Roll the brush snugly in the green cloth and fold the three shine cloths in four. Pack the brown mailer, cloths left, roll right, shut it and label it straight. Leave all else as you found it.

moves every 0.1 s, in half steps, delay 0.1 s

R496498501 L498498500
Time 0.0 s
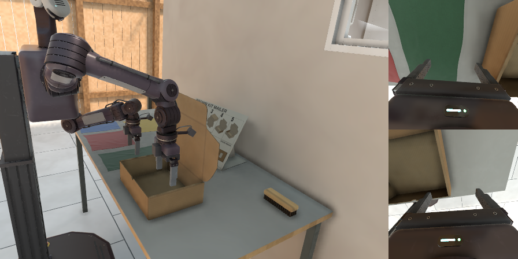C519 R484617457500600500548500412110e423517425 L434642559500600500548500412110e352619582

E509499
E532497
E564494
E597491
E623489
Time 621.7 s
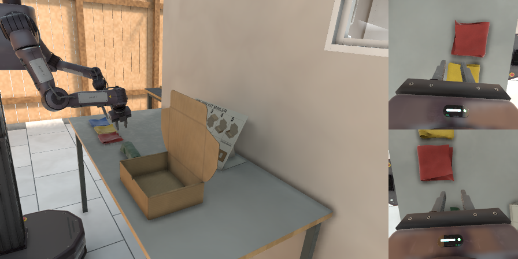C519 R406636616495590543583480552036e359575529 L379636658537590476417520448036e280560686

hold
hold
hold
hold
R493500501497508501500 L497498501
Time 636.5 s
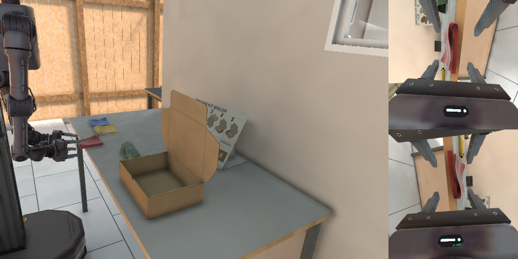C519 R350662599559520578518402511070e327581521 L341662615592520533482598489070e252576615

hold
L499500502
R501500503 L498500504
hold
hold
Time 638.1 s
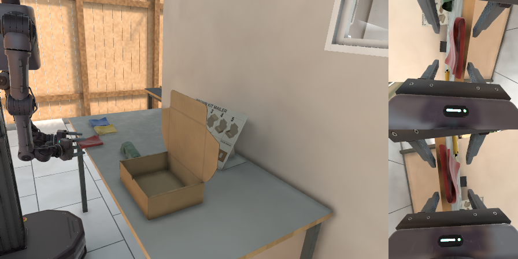C519 R356660603561511579510401507070e324582528 L346660619594511533490599493070e259578614

hold
hold
hold
R498496499500500500497 L497496501500500500497
R499492497500500500492 L497494501
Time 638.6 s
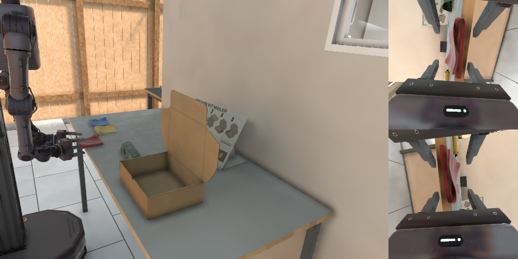C519 R356660603561511579510401507070e324582527 L346660619594512533490599493070e258578614

R499490497 L496490498502500501500
R496488498500500500484e503498474 L496488498
R494488499e501496473 L495488497
R495486497500500500485e503496477 L495488497500500500474
R500488500e507498483 L498488499
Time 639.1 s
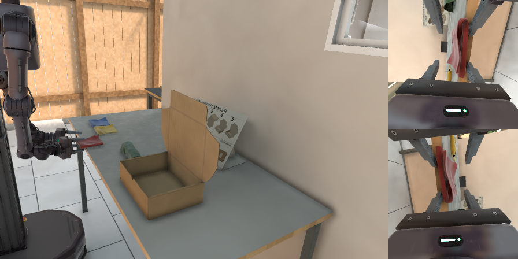C519 R356657603561512579510401507042e326581521 L345657619593512533489599494054e254577616

R504490502500500500497e509498487 L503488504500500500485
R504490505e512500491 L506490506
R506490506 L506492506
R507492504 L507494504
R504494505 L505494503
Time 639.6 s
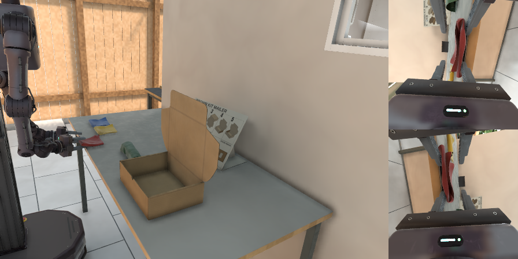C519 R357655603561512579510401507039e328581518 L347655620593512533489599494039e252577618

hold
hold
hold
R504498502501500498480 L502498501499500497480
hold
L501500503500500500500
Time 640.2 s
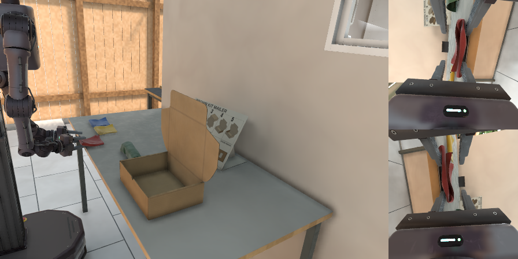C519 R357654603561512579510401507039e329581518 L347654620594511533490599494039e252577618

L499500502
hold
hold
hold
R496498500500500500490 L498500499500500500490
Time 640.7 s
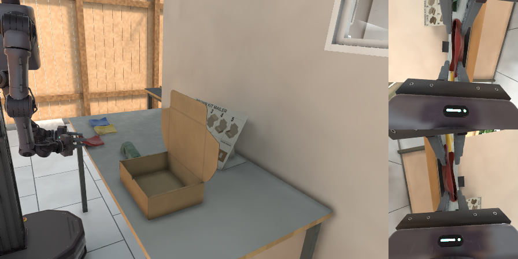C519 R358654604561511579510401507019e329581518 L347654620593512533490599494019e252577618

R496498500500500500490 L498500499500500500490
R498500499500500500495 L498498499500500500495
R500500500500500500495
hold
L499500502
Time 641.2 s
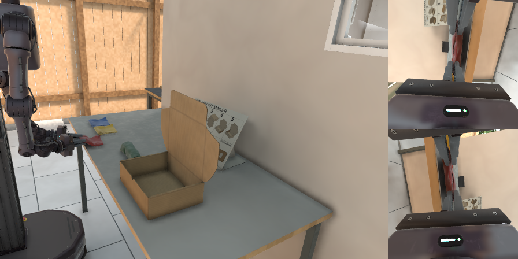C519 R358654604561511579510401507004e329581518 L347654620593512533490599494004e252577618

hold
R498500499500500500490
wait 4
R504488502497500505500 L502488501498500504500
R507476504495500509500 L505478503495500509500
R509470505492500511500 L507472504492500511500
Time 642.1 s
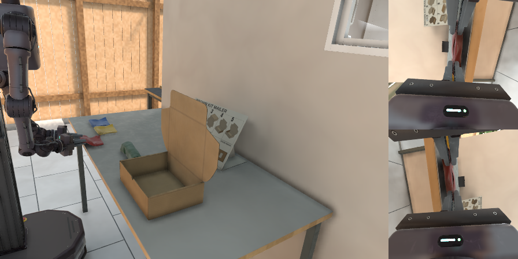C519 R358652604561514578513401508004e333579513 L348652620593514533488599493004e248576621

R508470507492500511500 L509468505491500513500
R510468507492500514500 L511466506491500513500
R510466507491500516500 L511466506490502515500
R513462509489500517500 L513464509489500517500
R515462510489498517500 L515462510489500517500
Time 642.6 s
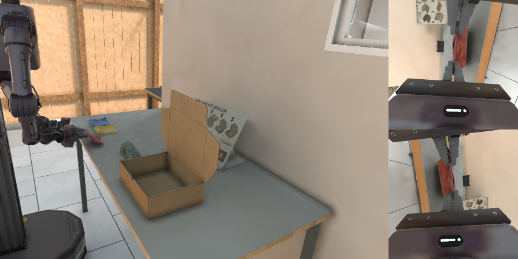C519 R361644606558529576526405516004e345573502 L351644622590530531474595484004e239573630

R517460511490498519500 L517460511489500517500
R518460512490500519500 L518460512488500518500
R519458515488500518500 L518458512489500521500
R519458515487500520500 L520458513487500520500
R520458513490500519500 L519458515489500517500
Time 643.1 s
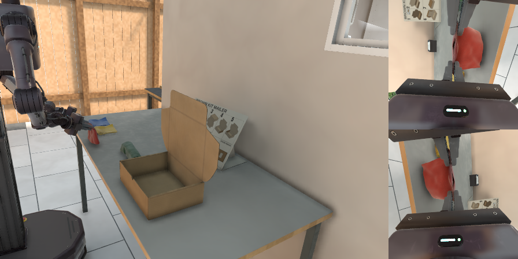C519 R366633609551547572542413527004e355566496 L356633625583549527457587473004e235571636

R518458512491500516500 L520458513490500515500
R520456513492500511500 L520458513493500512500
R520458513493500508500 L520458513495500509500
R519458515496500507500e530484500 L520458513494500506500
R520460513496500507500 L520460513494500506500
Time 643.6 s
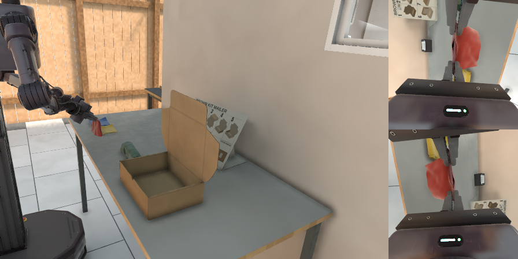C519 R372621613544558568552421533004e362561494 L362621629576560522448579467004e237572637

R517464514496500507500 L519464515496500507500
R518466512496500507500 L517464514496500507500
R518466512496500507500 L517468511496500507500
R515470510497500505500 L515470510497500505500
R513472509495500504500 L515472510498500504500
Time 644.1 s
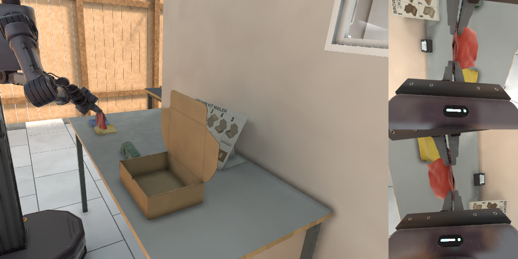C519 R378612617541563566557426536004e367558494 L368612633572566520443574464004e243575637

R511478508495500504500 L511476508498500504500
R506486506 L506486506
hold
hold
L496498498
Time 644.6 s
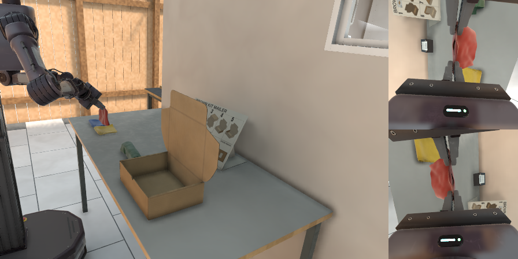C519 R381608618539566565559428537004e369557494 L370608634571568519441572463004e245576637

hold
hold
hold
R495498502
hold
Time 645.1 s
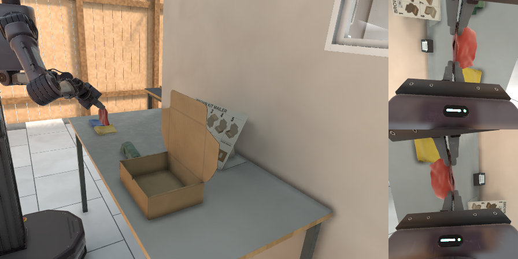C519 R381608618539566565559428537004e369557495 L370608634571568519441572463004e245577637

R496500500
hold
hold
hold
hold
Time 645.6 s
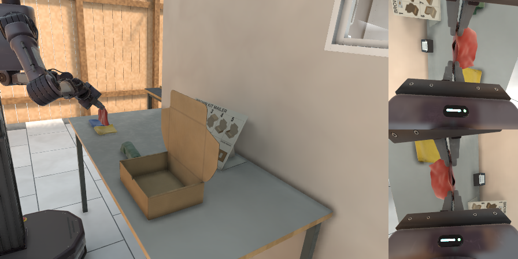C519 R380608618539566565559428537004e369557495 L370608634571568519441572463004e245577637

hold
hold
hold
hold
B501496500
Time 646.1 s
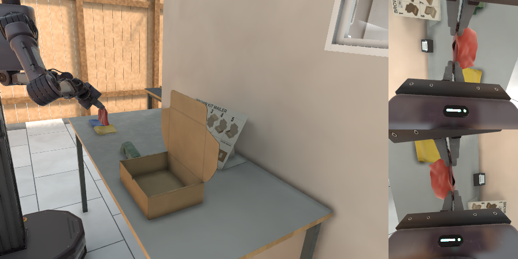C519 R380608618539566565559428537004e369557495 L370608634571568519441572463004e245577637

B501490500
B502483500
B503477499
B504471499
B504465500
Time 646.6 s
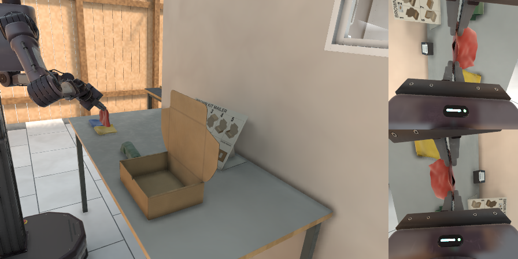C519 R386608610539566564559428537004e374557486 L376608626571568519441572463004e252577628

B505460500
B505456499
B506452499
B507448500
B507445500
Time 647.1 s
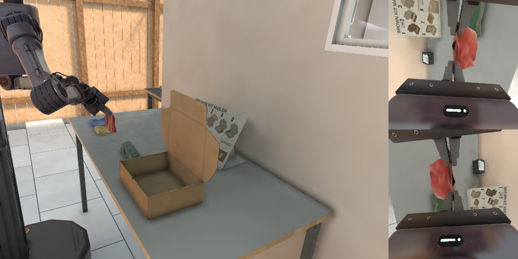C519 R401608589539566564559428537004e389557466 L391608605571568519441572464004e266577608

B507442499
B508439499
B508438499
B508437499
B508437499
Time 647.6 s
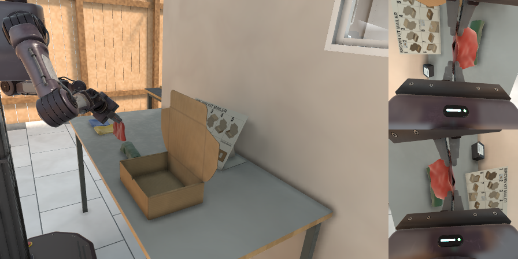C519 R421608561539566564559428537004e408557438 L411608577571568519441572464004e286577580

B508437500
B508438500
B507440499
B507442499
B507444499
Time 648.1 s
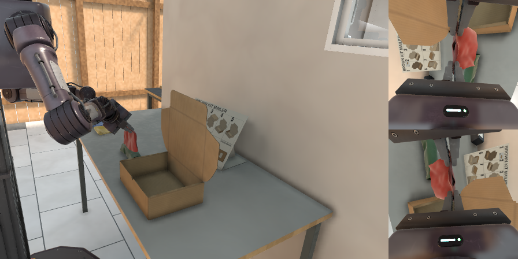C519 R441608533540566564559428537004e428557409 L431608549571568518441572464004e306577553

B507447499
B506452500
B506456500
B505461500
B504466499
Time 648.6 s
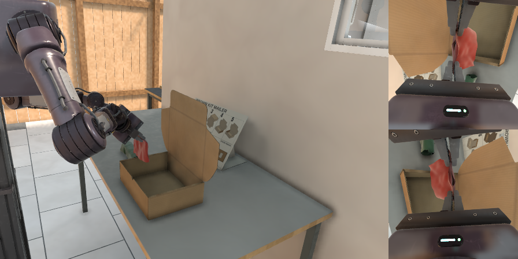C519 R456608511540566564559428537004e443557388 L446608527571568518441572464004e321576531

B503472499
B503477500
B502483500
B502489500
hold
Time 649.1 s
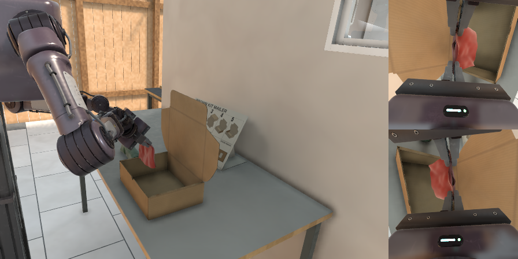C519 R462608502540566564559428536004e449557379 L453608518571568518441572464004e327576522

hold
hold
hold
hold
hold
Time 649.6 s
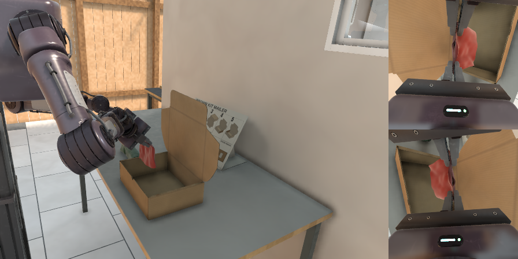C519 R462608502540566564559428537004e450557378 L453608518571568518441572464004e328576522

hold
hold
hold
R509500509 L509500509
R522500518 L522500518502498501500
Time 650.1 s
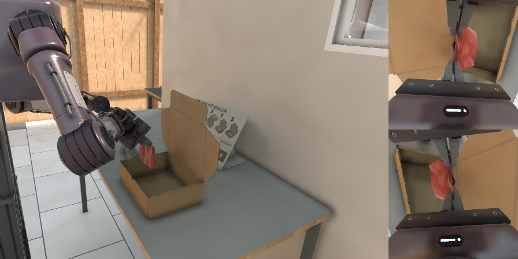C519 R464608502540566564559428537004e450557379 L454608518571568518441572464004e329577522

R530500525 L528502524502496501500
R533502527500498500500 L532504526502496501500
R533506527 L532506526501496503500
R532508526 L531506527502496501500
R533508524 L532508526502496501500
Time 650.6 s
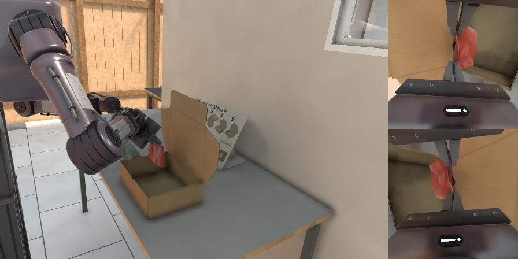C519 R473610509539565564559428537004e452560385 L463610525569568522441572463004e338580522

R531512523500498500500 L530512525502496501500
R531516523 L529518522
R529522522 L530524520500498500500
R528532519 L528532519
R527540517 L525538518
